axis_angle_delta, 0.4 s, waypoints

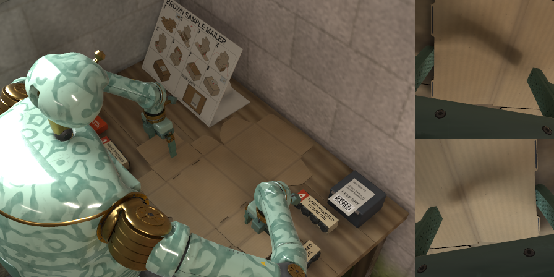R 432 -235 26, 1 10 -99, -1 -99 -10, 110. L 434 232 25, -1 -11 -99, -2 -99 11, 110. Base. Camera -156 -729 1283, 42 52 -74, 75 -66 -4

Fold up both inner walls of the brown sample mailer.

right position: -0.1 1.5 4.0; rotation: 1.00 -0.01 0.00 5.9
left position: -0.1 -1.6 3.9; rotation: -1.00 0.00 0.03 5.9
base: 0.0 0.1 0.1
